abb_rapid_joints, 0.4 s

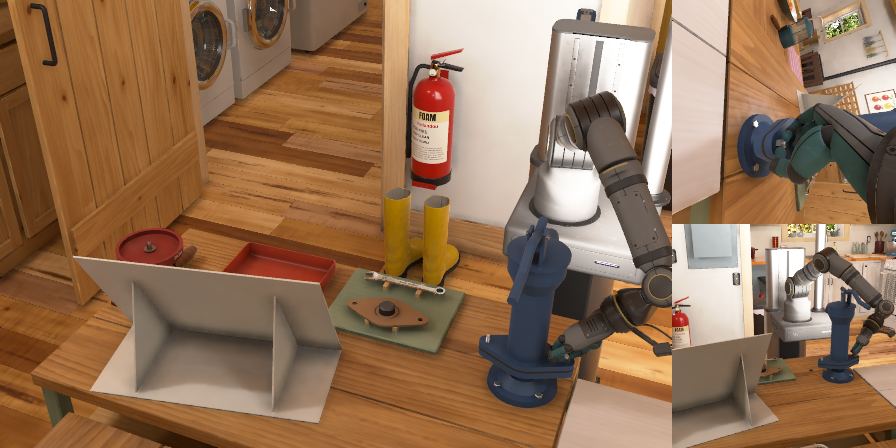R joints -11 49 24 85 114 -80 -78, 506 90 76, -24 -35 -91, 67 -73 10, 3, tips 13 27 90, 15 48 90, 5 37 56. Torso joints 565. Base. Camera 1649 198 1035, -77 -36 -53, -41 91 -2
MoveAbsJ [-11.4,49.3,23.9,84.9,113.8,-80.5,-78.1], vmax, fine, tool0;
g_MoveTo 3.2;
Set_thumb [13.1,26.8,89.9];
Set_index [15.4,48.5,90.4];
Set_middle [5.3,36.7,55.5];
Set_torso [564.9];
Set_base [0.0,0.0,0.0];

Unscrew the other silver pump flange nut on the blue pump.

MoveAbsJ [-0.1,30.3,25.3,116.4,84.1,-38.9,-90.5], vmax, fine, tool0;
g_MoveTo 0.0;
Set_thumb [15.5,34.7,87.0];
Set_index [16.1,44.3,88.1];
Set_middle [5.3,37.7,52.6];
Set_base [0.1,0.0,0.0];
